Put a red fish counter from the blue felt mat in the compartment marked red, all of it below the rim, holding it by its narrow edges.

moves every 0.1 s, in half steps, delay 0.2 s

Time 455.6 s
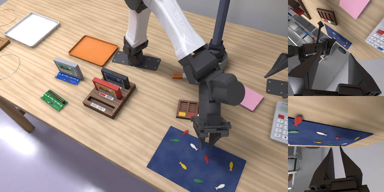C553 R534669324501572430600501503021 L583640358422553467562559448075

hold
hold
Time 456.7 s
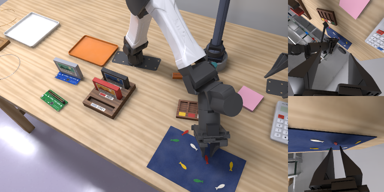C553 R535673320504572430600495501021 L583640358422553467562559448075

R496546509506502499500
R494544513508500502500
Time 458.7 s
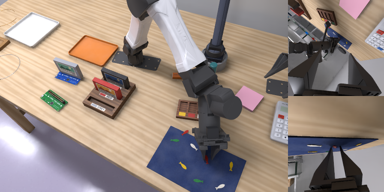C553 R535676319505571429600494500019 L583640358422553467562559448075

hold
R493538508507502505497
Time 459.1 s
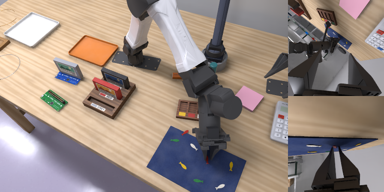C553 R536676319505571429600494500012 L583640358422553467562559448075

hold
R492538509507502505497
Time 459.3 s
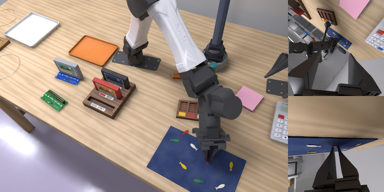C553 R536676319505571429600494500008 L583640358422553467562559448075

hold
R492538509
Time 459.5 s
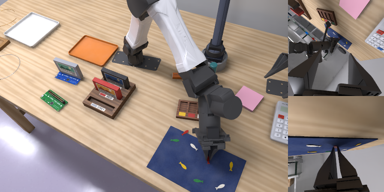C553 R536676319505570429600494500008 L583640358422553467562559448075

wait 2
R498492501501502502500
R503450498494502497500
R504422507
R500404528494504497500
R490402571497506499500
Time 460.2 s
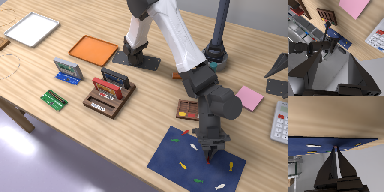C553 R536675319505570429600493500008 L583640358422553467562559448075

R481416615503508501500
R471446653507510505500
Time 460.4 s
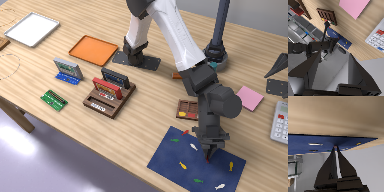C553 R535673320505571430600494500008 L583640358422553467562559448075

R457488680
R451516686518512511500
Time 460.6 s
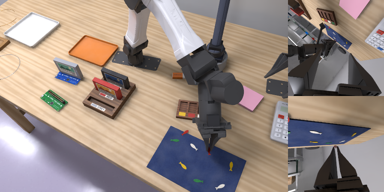C553 R536663324506568427600491500008 L583640358422553467562559448075

R448526678515514510500
R450528656511516507500
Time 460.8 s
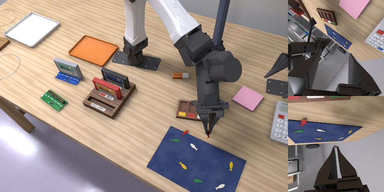C553 R536659336507569428600491500008 L583640358422553467562559448075

R456528627507516505500
R467534586504516502500
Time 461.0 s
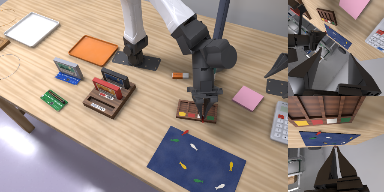C553 R533661350505572431600493500008 L583640358422553467562559448075

R480536549500516500500
R488528523
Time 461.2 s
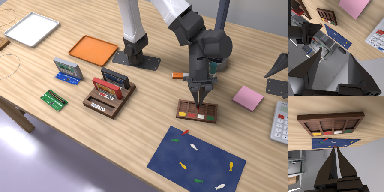C553 R532663360504573432600494499008 L583640358422553467562559448075

R492516509496510498500
hold
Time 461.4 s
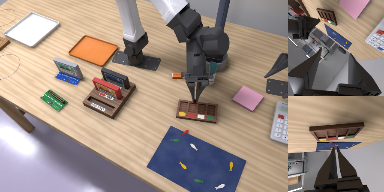C553 R530666365502574433600494496008 L583640358422553467562559448075

hold
hold
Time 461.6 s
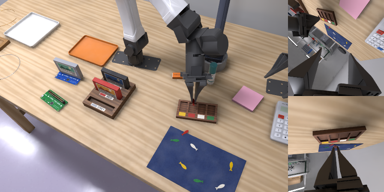C553 R530667366500574433600494494008 L583640358422553467562559448075

hold
R501516497499500498500
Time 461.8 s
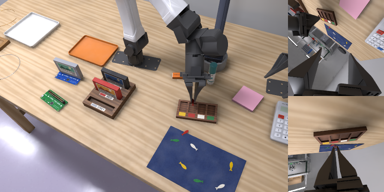C553 R529668367500574433600494493008 L583640358422553467562559448075

R501532497504496500500
R500542496
R501548497
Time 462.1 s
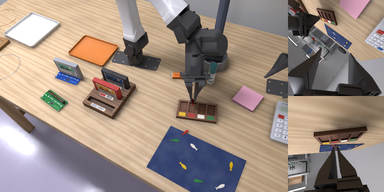C553 R529668367500574433600494493008 L583640358422553467562559448075

R501548497504496500500
R502542499
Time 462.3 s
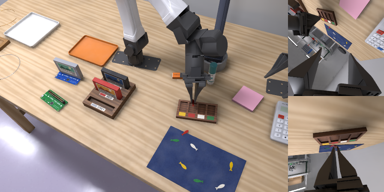C553 R529669366500574433600494493008 L583640358422553467562559448075

R503536498
R503532498
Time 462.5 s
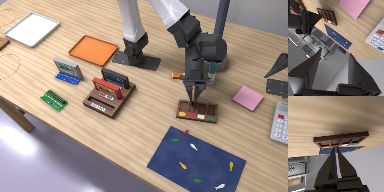C553 R529672366499575434600495493008 L583640358422553467562559448075

R501528502502498499500
R499524503503498501500
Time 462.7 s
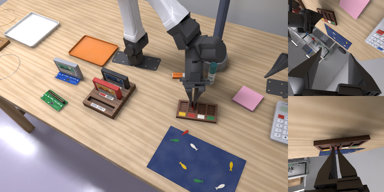C553 R529674366500575434600494494008 L583640358422553467562559448075

R498518504504498502500
hold
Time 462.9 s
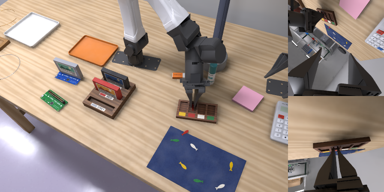C553 R529675366500575434600494494008 L583640358422553467562559448075

hold
R496518505504498502504
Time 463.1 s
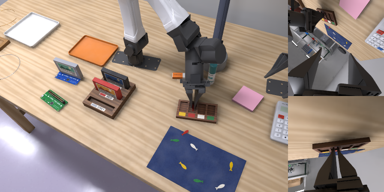C553 R530675366501575434600494494008 L583640358422553467562559448075

hold
R498516504
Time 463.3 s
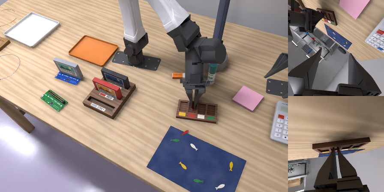C553 R530675366501575434600494494008 L583640358422553467562559448075

R499502503503498501500
R503486501502498499500
R504468500501498497500
R506448499500498496500
R507424500
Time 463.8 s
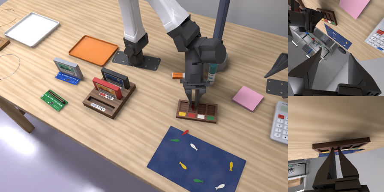C553 R530675366501575434600494494012 L583640358422553467562559448075

R511400498
R506386499
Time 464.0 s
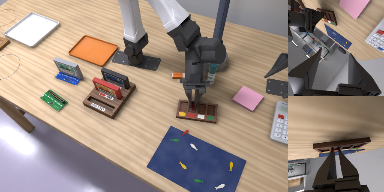C553 R529675366500575434600494494012 L583640358422553467562559448075

R499384503502498499533
R492400509
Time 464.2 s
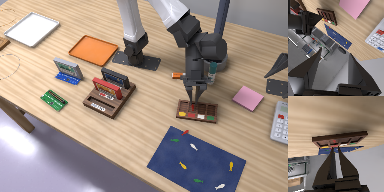C553 R530669365502575433600493494012 L583640358422553467562559448075

R487422514505498504500
R484450516
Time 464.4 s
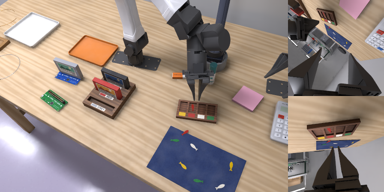C553 R532660364503573432599490494018 L583640358422553467562559448075

hold
hold
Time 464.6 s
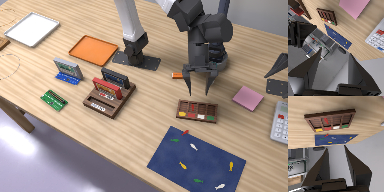C553 R532653364504573432599489494045 L583640358422553467562559448075

hold
hold
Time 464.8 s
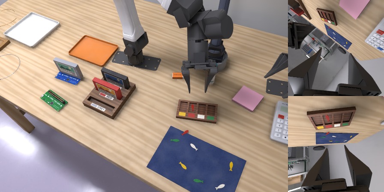C553 R531652365503574433599491494045 L583640358422553467562559448075

hold
hold
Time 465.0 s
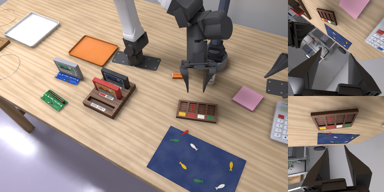C553 R530653365501575434600493494045 L583640358422553467562559448075

hold
hold
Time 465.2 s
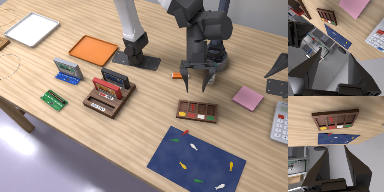C553 R530653366501575434600493494045 L583640358422553467562559448075

hold
hold
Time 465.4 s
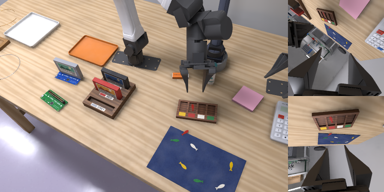C553 R530653366501575434600494494045 L583640358422553467562559448075

hold
hold
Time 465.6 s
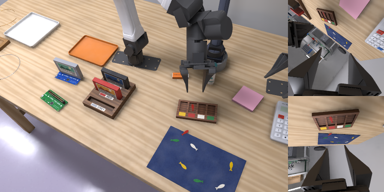C553 R530653366501575434600494494045 L583640358422553467562559448075

hold
hold
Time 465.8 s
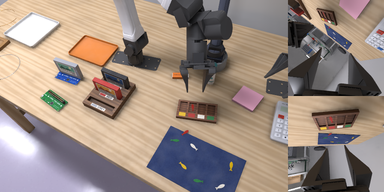C553 R530653366501575434600494494045 L583640358422553467562559448075

done
